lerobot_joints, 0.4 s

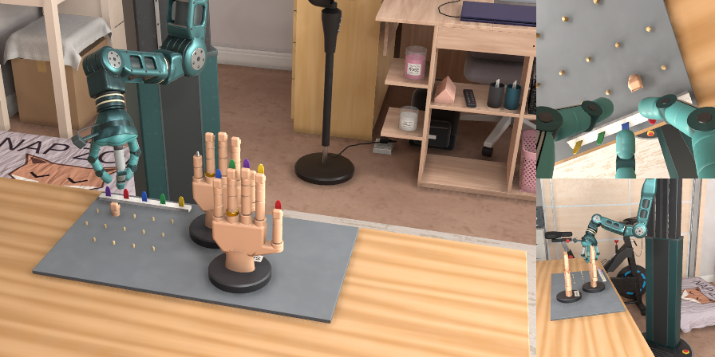R joints 64 5 106 31 -85 130, 288 -329 954, 0 0 -100, -98 18 0, 28, tips 0 -22 152, 20 11 152, -19 11 152. Torso joints 832. Base. Camera 1778 -823 1792, -76 44 -48, 50 87 1
{"j1.pos": 64.2, "j2.pos": 4.9, "j3.pos": 106.0, "j4.pos": 31.0, "j5.pos": -84.7, "j6.pos": 130.0, "grip.pos": 19, "thumb_x.pos": 0.0, "thumb_y.pos": -21.8, "thumb_z.pos": 152.5, "index_x.pos": 19.5, "index_y.pos": 11.3, "index_z.pos": 152.0, "middle_x.pos": -19.2, "middle_y.pos": 11.1, "middle_z.pos": 152.3, "t1.pos": 831.7, "forward.pos": 0.0, "left.pos": 0.0, "turn_left.pos": 0.0}

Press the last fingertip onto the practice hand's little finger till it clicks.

{"j1.pos": 66.6, "j2.pos": 4.4, "j3.pos": 98.9, "j4.pos": 32.2, "j5.pos": -79.0, "j6.pos": 124.1, "grip.pos": 19, "thumb_x.pos": 0.0, "thumb_y.pos": -21.9, "thumb_z.pos": 152.5, "index_x.pos": 19.1, "index_y.pos": 10.9, "index_z.pos": 152.1, "middle_x.pos": -19.2, "middle_y.pos": 11.4, "middle_z.pos": 152.3, "t1.pos": 831.7, "forward.pos": -0.1, "left.pos": 0.0, "turn_left.pos": 0.0}
